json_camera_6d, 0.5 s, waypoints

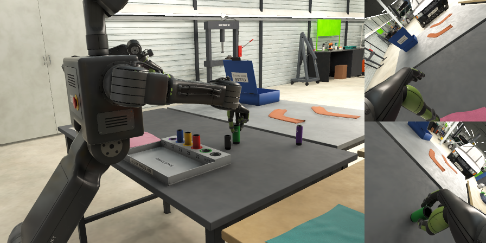R 238 32 1405, 4 97 23, 65 -20 73, 28, tips 15 25 124, 24 68 125, 6 69 125, -10 41 65, -21 39 59. L -130 -178 1597, 6 97 24, -74 20 -64, 96, tips 15 12 123, 21 -106 124, 4 -106 125, -13 -107 122, -28 -104 102. Base. Camera 439, -5 -97 -23
{"right": {"position": [0.238, 0.032, 1.405], "rotation": [-0.756, -0.119, 0.643, 0.653, -0.204, 0.730], "gripper": 0.028, "thumb": [0.015, 0.025, 0.124], "index": [0.024, 0.068, 0.125], "middle": [0.006, 0.069, 0.125], "ring": [-0.010, 0.041, 0.065], "little": [-0.021, 0.039, 0.059]}, "left": {"position": [-0.130, -0.178, 1.597], "rotation": [0.672, 0.139, -0.728, -0.739, 0.201, -0.643], "gripper": 0.096, "thumb": [0.015, 0.012, 0.123], "index": [0.021, -0.106, 0.124], "middle": [0.004, -0.106, 0.125], "ring": [-0.013, -0.107, 0.122], "little": [-0.028, -0.104, 0.102]}, "base": [0.000, 0.000, 0.000]}

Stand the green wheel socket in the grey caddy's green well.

{"right": {"position": [0.238, 0.033, 1.405], "rotation": [-0.756, -0.119, 0.644, 0.653, -0.203, 0.730], "gripper": 0.011, "thumb": [0.016, 0.044, 0.119], "index": [0.022, 0.059, 0.123], "middle": [0.006, 0.059, 0.122], "ring": [-0.010, 0.040, 0.060], "little": [-0.020, 0.040, 0.055]}, "left": {"position": [-0.129, -0.178, 1.597], "rotation": [0.672, 0.139, -0.727, -0.738, 0.201, -0.644], "gripper": 0.096, "thumb": [0.015, 0.012, 0.123], "index": [0.021, -0.106, 0.124], "middle": [0.004, -0.106, 0.125], "ring": [-0.013, -0.107, 0.122], "little": [-0.028, -0.104, 0.102]}, "base": [0.000, 0.000, 0.000]}
